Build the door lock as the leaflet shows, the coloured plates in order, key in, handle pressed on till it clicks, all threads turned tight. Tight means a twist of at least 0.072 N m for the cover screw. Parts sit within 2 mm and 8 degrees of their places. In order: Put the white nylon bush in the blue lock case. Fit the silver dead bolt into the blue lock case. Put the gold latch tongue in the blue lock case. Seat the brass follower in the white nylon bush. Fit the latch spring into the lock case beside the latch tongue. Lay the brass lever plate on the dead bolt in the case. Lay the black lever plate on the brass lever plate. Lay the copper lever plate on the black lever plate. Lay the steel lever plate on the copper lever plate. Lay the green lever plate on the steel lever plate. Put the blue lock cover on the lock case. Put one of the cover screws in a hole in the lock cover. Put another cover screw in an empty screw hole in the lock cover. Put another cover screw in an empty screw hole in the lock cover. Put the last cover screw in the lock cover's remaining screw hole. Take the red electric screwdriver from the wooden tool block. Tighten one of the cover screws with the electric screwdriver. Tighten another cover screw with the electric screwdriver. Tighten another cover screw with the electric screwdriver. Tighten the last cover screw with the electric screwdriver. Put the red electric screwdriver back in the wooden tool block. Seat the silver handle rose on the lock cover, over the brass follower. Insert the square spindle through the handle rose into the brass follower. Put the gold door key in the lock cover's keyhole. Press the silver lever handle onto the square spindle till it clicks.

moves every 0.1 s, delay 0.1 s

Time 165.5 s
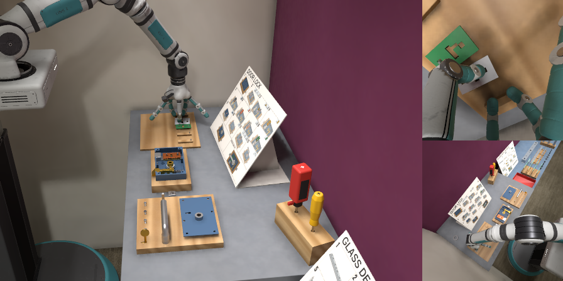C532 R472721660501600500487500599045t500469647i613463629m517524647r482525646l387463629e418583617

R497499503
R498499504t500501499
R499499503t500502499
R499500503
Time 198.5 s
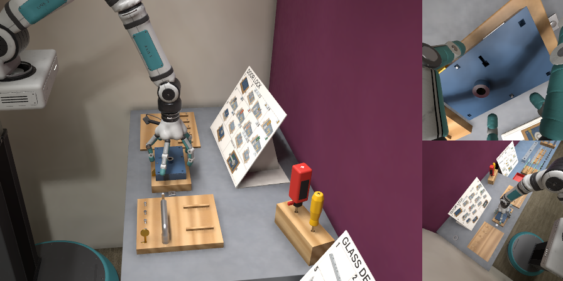C532 R473711566501600500599499513120t500432646i612464630m540555647r460555647l387463629e423559566

R499492499l496499497
R499496499l496499496
Rl497499497
hold
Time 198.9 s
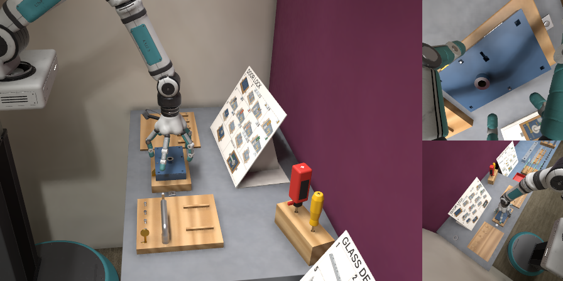C532 R473708566501600500599499513120t500432646i613464629m540555647r460555647l388464630e421556566

R499499498500501500500t500501500m499499500r501499500
R496499491500506500500t500505500m497496500r503496500
R494500483500512500500t500508500m495494500r505494500
R493500478500515500500t500510500m494492500r506492500
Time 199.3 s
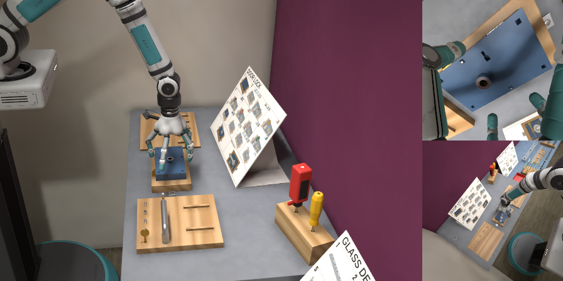C532 R472707565501600499600499510117t500434646i613464629m539554647r461554647l387463629e421556565

R493499478500515500500t500508500m493491500r507491500
R493499480500515500500t500506500m493490500r507491500
R493499482500516500500t500505500m493490500r507490500
R494499483500516500500t500507500m493490498r507490498
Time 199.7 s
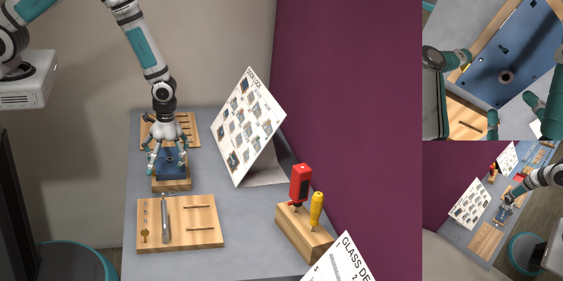C532 R469708556501600499599499487093t500444646i613464629m532544647r468544647l387463629e420555560

R494499483500516500500t500509501m493491494r507490494
R494499483500516500500t500510498m493491490r507491490
R494499483500516500500t500511494m494492488r506491488
R495499484500516500500t500511490m494492492r506492492
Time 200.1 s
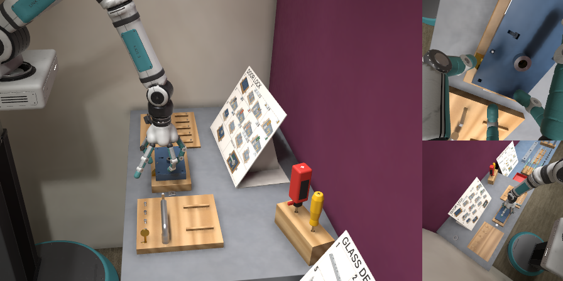C532 R467708549501600500593499464066t500454646i613464629m523531641r477531641l387463629e419555556

R494499485500516500500t500510489m494492496r506492496
R494499485500515500500t500510492m494491499r506491499
R494500484500515500500t500509495m494491499r506491499
R495500485500516500500t500507499m497495500r503495500
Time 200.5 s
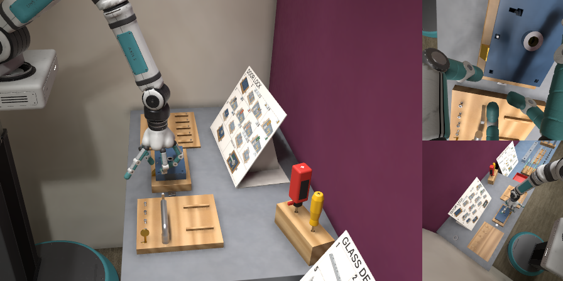C532 R465707543500600500582499443041t500468634i613464629m516522633r485521633l387463629e418554552

R494500485500516500500t500505500m497496500r503496500
R494500485500516500500t500504500m498497500
R494500484500516500500t500505500
R495500485500515500500t500506500
